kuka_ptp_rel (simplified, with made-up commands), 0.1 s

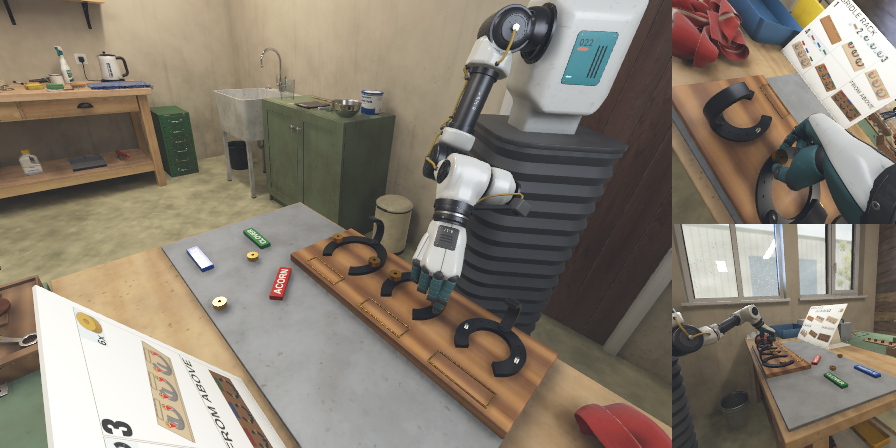R joints 9 16 99 3 -73 23, 489 -352 55, 0 1 -100, 94 -34 0, 11, tips 15 29 124, 15 66 125, 6 45 70, -10 41 63, -22 41 56. Torso joints 442. Base. Camera 928 -525 447, -87 -4 -50, -7 100 5

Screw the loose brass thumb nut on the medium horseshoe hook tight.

GRIP(15.0)
SET_thumb({thumb_x -5.0, thumb_y 0.4, thumb_z 0.1})
SET_index({index_x 4.6, index_y 0.9, index_z 0.2})
